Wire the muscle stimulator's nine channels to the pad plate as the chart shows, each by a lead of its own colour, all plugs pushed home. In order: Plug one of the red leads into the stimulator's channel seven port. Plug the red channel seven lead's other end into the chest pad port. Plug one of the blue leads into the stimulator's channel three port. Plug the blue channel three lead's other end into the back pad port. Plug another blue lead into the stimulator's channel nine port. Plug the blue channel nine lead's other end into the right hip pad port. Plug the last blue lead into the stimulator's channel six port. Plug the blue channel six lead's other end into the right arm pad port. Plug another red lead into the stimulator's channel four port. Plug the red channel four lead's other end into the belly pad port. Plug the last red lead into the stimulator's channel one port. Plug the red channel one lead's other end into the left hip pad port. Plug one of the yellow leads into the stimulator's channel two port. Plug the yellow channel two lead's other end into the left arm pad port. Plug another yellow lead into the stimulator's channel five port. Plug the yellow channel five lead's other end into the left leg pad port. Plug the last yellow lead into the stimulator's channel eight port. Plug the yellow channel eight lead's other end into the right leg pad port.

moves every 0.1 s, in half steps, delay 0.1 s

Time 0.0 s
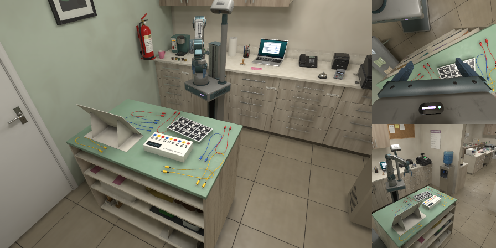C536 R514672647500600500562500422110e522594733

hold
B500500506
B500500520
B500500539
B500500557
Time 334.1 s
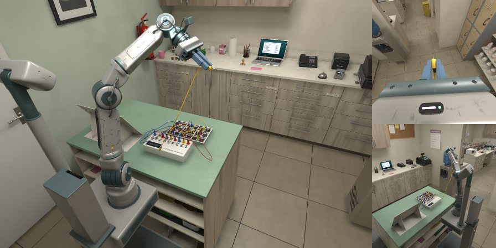C536 R517579447566557452441500419011e417595437

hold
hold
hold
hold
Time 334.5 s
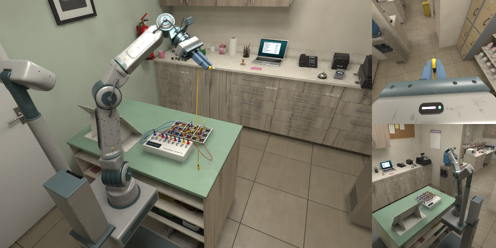C536 R517579447566557452441500419011e417595437

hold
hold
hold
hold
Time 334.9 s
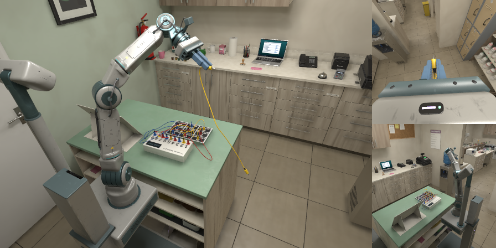C536 R517579447566557452441500419011e417595437

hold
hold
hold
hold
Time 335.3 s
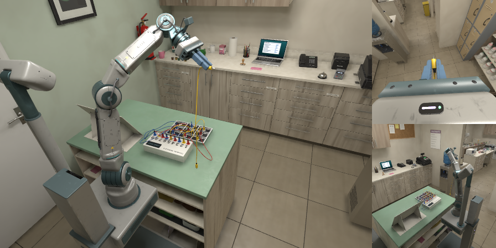C536 R517579447566557452441500419011e417595437

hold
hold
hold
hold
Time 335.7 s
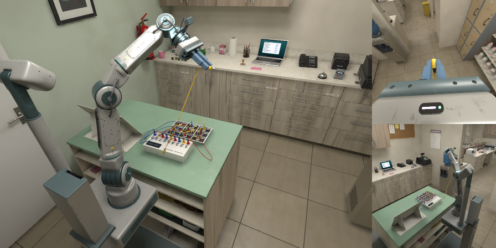C536 R517579447566557452441500419011e417595437

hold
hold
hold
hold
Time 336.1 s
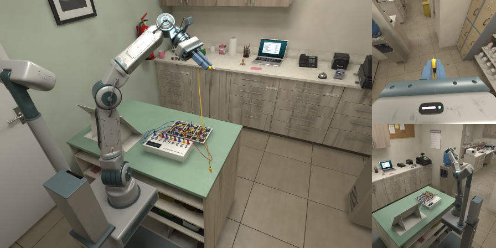C536 R517579447566557452441500419011e417595437

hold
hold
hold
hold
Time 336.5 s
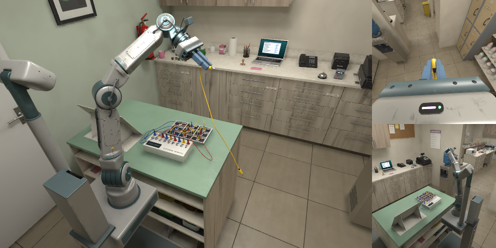C536 R517579447566557452441500419011e417595437

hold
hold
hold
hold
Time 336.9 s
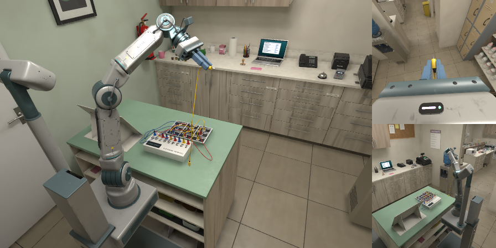C536 R517579447566557452441500419011e417595437

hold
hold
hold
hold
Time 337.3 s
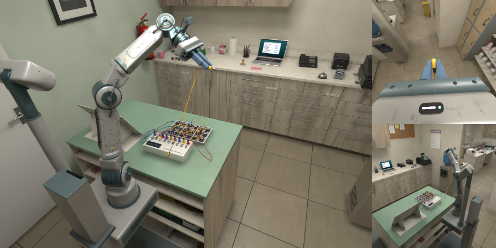C536 R517579447566557452441500419011e417595437

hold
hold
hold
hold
